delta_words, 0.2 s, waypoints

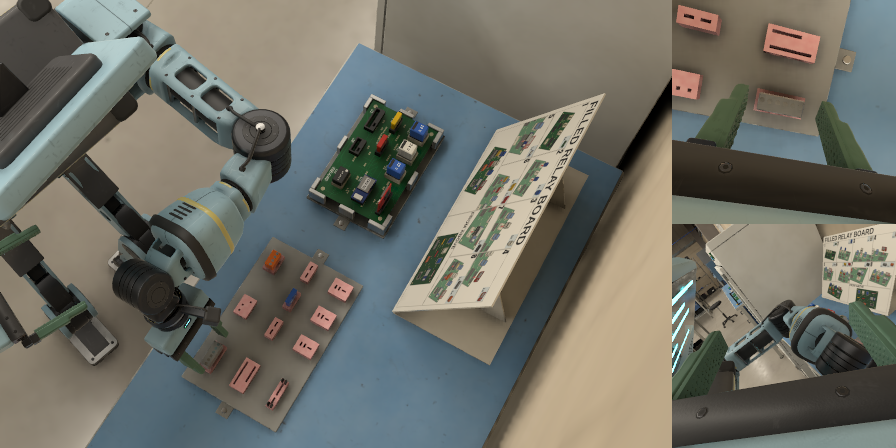R -375 1189 439, 81 7 58, 54 30 -79, 110. L -208 1528 425, 37 90 -21, -50 0 -87, 62. Base. Camera 1591, 0 92 39, 100 0 0

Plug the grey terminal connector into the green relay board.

L down 6 tipaway 0 close 4 B500500500
